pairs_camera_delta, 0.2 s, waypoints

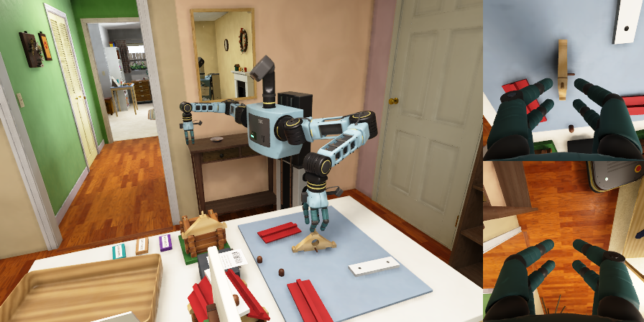R -333 -127 1827, 5 93 36, 23 34 -91, 26, tips 18 -21 131, 19 21 131, -19 22 131, -19 -21 131. L 252 216 971, 6 93 35, 12 34 -93, 30, tips 18 23 131, 19 -23 131, -19 -23 131, -19 23 131. Base. Camera 674, -5 -93 -36

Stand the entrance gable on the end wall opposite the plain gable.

R: position x=+0 y=+0 z=+0 thumb thumb_x=+0 thumb_y=+1 thumb_z=+0 index index_x=+0 index_y=+0 index_z=+0 middle middle_x=+0 middle_y=-1 middle_z=+0 ring ring_x=+0 ring_y=+0 ring_z=+0 | L: position x=+3 y=+30 z=+13 grip=+1 thumb thumb_x=+0 thumb_y=+0 thumb_z=+0 index index_x=+0 index_y=+0 index_z=+0 middle middle_x=+0 middle_y=+0 middle_z=+0 ring ring_x=+0 ring_y=+1 ring_z=+0 | base forward=+0 left=+0 turn_left=+0.0
